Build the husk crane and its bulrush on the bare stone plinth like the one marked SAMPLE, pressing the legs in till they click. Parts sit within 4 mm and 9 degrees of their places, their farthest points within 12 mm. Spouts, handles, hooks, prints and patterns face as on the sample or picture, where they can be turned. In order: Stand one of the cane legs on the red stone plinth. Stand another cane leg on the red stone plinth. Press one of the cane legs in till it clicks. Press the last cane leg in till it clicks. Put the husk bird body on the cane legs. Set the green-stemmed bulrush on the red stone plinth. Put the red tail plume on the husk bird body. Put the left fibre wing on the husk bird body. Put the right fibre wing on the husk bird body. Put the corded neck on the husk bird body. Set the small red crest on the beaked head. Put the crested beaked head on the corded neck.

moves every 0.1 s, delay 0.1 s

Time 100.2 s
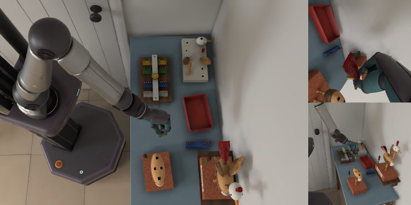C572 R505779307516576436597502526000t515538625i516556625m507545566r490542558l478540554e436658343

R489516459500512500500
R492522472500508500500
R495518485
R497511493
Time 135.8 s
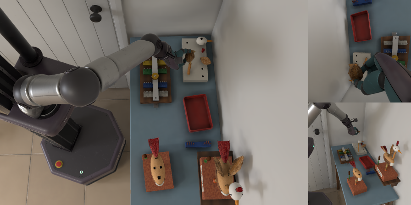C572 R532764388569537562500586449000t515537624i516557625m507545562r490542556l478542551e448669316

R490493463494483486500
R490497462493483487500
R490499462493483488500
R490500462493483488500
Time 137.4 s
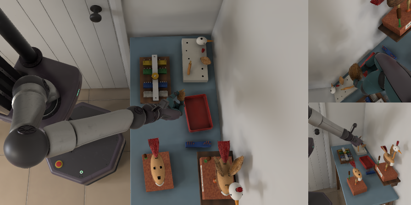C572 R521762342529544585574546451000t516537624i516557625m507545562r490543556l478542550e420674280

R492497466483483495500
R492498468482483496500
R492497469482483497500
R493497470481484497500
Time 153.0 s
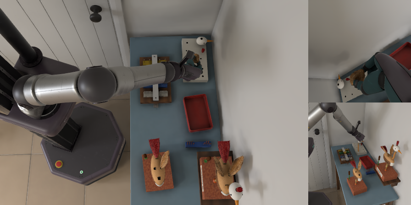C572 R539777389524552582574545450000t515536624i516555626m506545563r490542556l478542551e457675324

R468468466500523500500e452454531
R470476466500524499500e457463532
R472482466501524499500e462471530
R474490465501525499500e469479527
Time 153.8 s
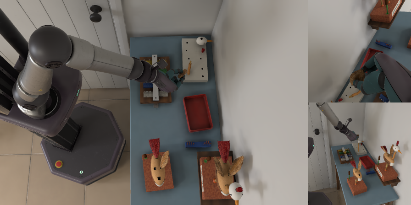C572 R524767366564550558538545419000t515536624i516555626m506545563r490542556l478542551e434657340

hold
hold
hold
hold
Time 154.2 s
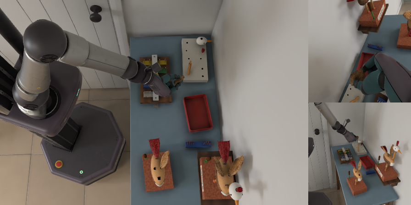C572 R522768362568550553531546417000t515536624i516555626m506545563r490542556l478542551e433656342

R492499489500508499500
R485499479500516499500
R480499470501523499500
R478499468501525499500
R478500466501525499500
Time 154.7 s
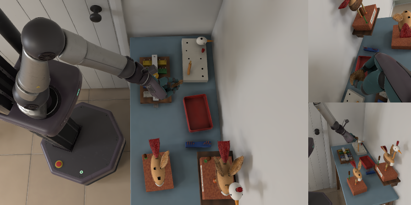C572 R518767356577549541517546413000t515536624i516555626m506545563r490542556l478542551e431655343

R478500466500525499500
R477500466500525500500
R478500466500525500500
R478499466501525500500
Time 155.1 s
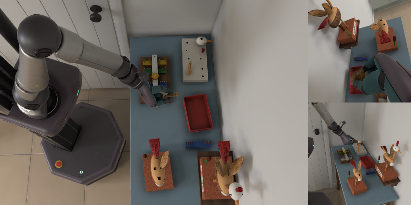C572 R512768344585549519493546412000t515536624i516555626m506545563r490542556l478542551e429655345

R479500466501525499500
R479499466500525499500
R479500466500526499500
R480500466500526500500
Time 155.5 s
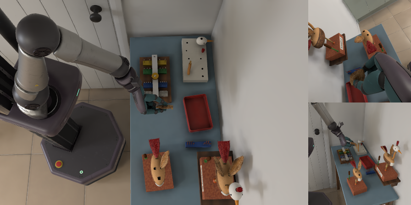C572 R506767332588548495470547417000t515536624i516555626m506545563r490542556l478542551e429655345

R480500466501526500500
R482500466501525500500
R483500466501525499500
R486502467500525499500
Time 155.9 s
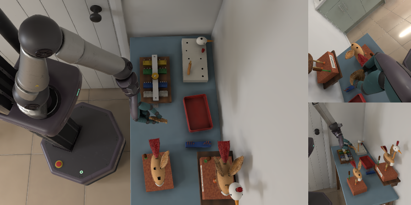C572 R500768321583548471448548429000t515536624i516555626m506545563r490542556l478542551e431656344

R488503467500525499500
R491504466500525500500
R493504466501525500500
R496505466501525500500
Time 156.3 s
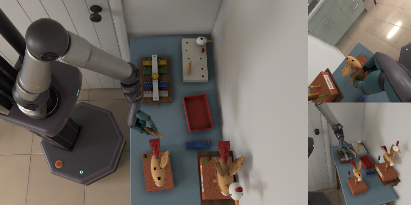C572 R496769309572548449431548446000t515536624i516555626m506545563r490542556l478542551e436658342

R497505466501525499500
R498506466500525499500
R498507467500525499500
R498509470500523499500
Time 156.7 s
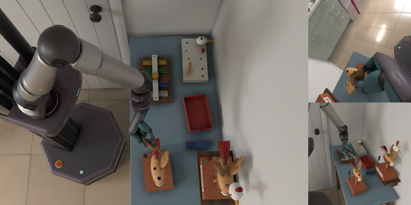C572 R495771298556548432419549468000t515536624i516555626m506545563r490542556l478542551e443662339

R498513473500520499500
R499520479501514499500
R499524486500510500500
R499520493
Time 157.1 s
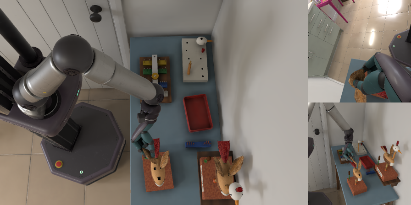C572 R495775289540548422414550486000t515536624i516555626m506545563r490542556l478542551e450668336

R498511497500502500500
hold
R498500499
hold
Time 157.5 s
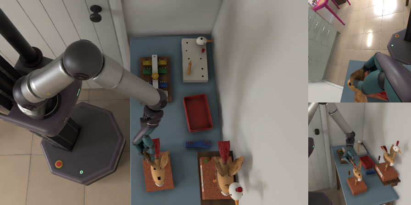C572 R494779288538548421414549489000t515536624i516555626m506545563r490542556l478542551e453670336

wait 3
R499500499
hold
hold
R499501500502505500500
R499502500504510500500
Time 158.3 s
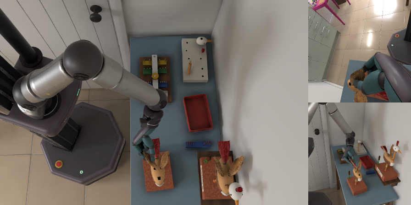C572 R495780288538548421414549489000t515536624i516555626m506545563r490542556l478542551e453670336

R499503500505512500500
R500503500505511500500
R499504500
R499505499502504500500
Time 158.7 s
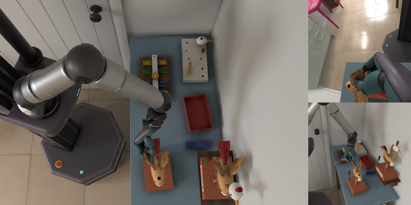C572 R494781288528552419413549501000t515536624i516555626m506545563r490542556l478542551e454672333

R498507499
R499507499
R499506499
hold
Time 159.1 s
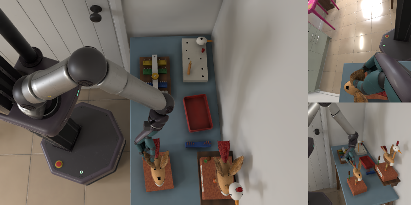C572 R494783288526553419413549504000t515536624i516555626m506545563r490542556l478542551e456673333

hold
hold
Rt503517494i503484493m500499501l500500501
R499500498t505530486i506471484m500499502r500500501l500499502
R500500498t508543474i510459471
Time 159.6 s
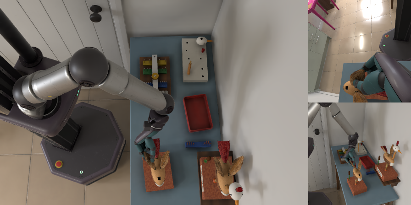C572 R494784288526553419413549504000t515536624i516554626m506545564r490542556l478542551e456673333

R501501497t508544474i510458471m500501500r500501500l501500500
R501502497t507543474
R501505496i510457470m500500499
R501507496m500500499l500500499
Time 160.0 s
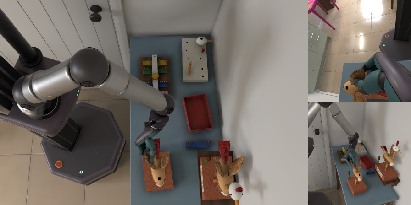C572 R495784288526553419413549504000t516538624i516555626m506545564r490543556l479542552e457674332

R502508496
R502507496
hold
R501505496
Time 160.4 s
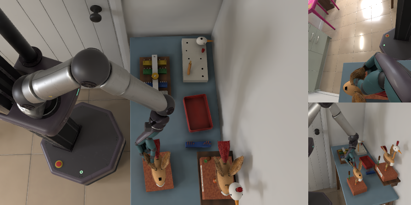C572 R495785288526552419413549504000t516539623i516556626m506545563r490543556l478542551e458675332

Rt506540476i510456469
hold
hold
R503503495503500502500
R504502494506500505500
